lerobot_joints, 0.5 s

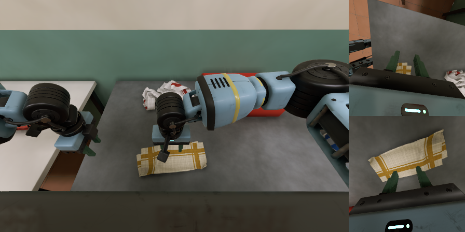R joints 109 12 -102 108 -95 79 -84, 369 9 103, -1 0 -100, -1 100 0, 48. L joints 122 64 -111 132 -94 79 -22, 359 272 140, 0 1 -100, 100 0 0, 39. Torso joints 454. Base. Head 0 52. Camera 160 0 562, 62 0 -79, 0 -100 0
{"right_j1.pos": 108.9, "right_j2.pos": 12.1, "right_j3.pos": -101.9, "right_j4.pos": 108.4, "right_j5.pos": -95.2, "right_j6.pos": 79.0, "right_j7.pos": -83.5, "right_grip.pos": 44, "left_j1.pos": 121.9, "left_j2.pos": 63.6, "left_j3.pos": -111.4, "left_j4.pos": 132.3, "left_j5.pos": -94.3, "left_j6.pos": 78.7, "left_j7.pos": -21.9, "left_grip.pos": 35, "t1.pos": 453.6, "forward.pos": 0.0, "left.pos": 0.0, "turn_left.pos": 0.0, "pan.pos": 0.0, "tilt.pos": 51.9}

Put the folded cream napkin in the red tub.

{"right_j1.pos": 106.9, "right_j2.pos": 11.4, "right_j3.pos": -104.3, "right_j4.pos": 107.1, "right_j5.pos": -98.1, "right_j6.pos": 76.9, "right_j7.pos": -86.9, "right_grip.pos": 44, "left_j1.pos": 121.8, "left_j2.pos": 63.5, "left_j3.pos": -111.6, "left_j4.pos": 132.2, "left_j5.pos": -94.4, "left_j6.pos": 78.6, "left_j7.pos": -21.8, "left_grip.pos": 35, "t1.pos": 454.5, "forward.pos": 0.0, "left.pos": 0.0, "turn_left.pos": 0.0, "pan.pos": 0.1, "tilt.pos": 51.9}
